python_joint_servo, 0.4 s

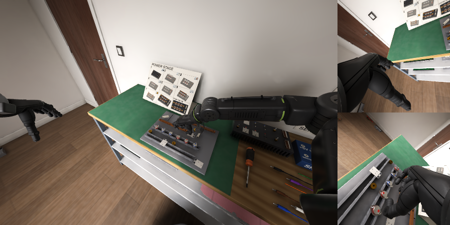R joints 105 52 -116 115 83 -38 15, 489 -124 102, 0 -1 -100, 62 78 -1, 23, tips 13 15 91, 13 64 92, 5 36 62, -8 34 55, -18 33 50. L joints 154 85 -127 127 86 -80 42, 425 332 282, 0 0 -100, -100 0 0, 81, tips 13 10 103, 18 -89 104, 3 -90 105, -11 -90 102, -24 -88 86. Torso joints 713. Base. Camera 137 -10 540, 75 -10 -65, -13 -99 0
right.servo_j([1.830, 0.910, -2.023, 2.016, 1.442, -0.657, 0.265])
right.gripper.move(0.023)
right.move_thumb(0.013, 0.015, 0.091)
right.move_index(0.013, 0.064, 0.092)
right.move_middle(0.005, 0.036, 0.062)
right.move_ring(-0.008, 0.034, 0.055)
right.move_little(-0.018, 0.033, 0.050)
left.servo_j([2.688, 1.476, -2.221, 2.214, 1.497, -1.402, 0.730])
left.gripper.move(0.081)
left.move_thumb(0.013, 0.010, 0.103)
left.move_index(0.018, -0.089, 0.104)
left.move_middle(0.003, -0.090, 0.105)
left.move_ring(-0.011, -0.090, 0.102)
left.move_little(-0.024, -0.088, 0.086)
torso.move(0.713)
base.move(0.000, 0.000, 0.000)

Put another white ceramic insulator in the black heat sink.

right.servo_j([1.714, 0.630, -1.969, 1.953, 1.151, -0.676, 0.671])
right.move_thumb(0.013, 0.014, 0.091)
left.servo_j([2.689, 1.475, -2.219, 2.214, 1.498, -1.403, 0.731])
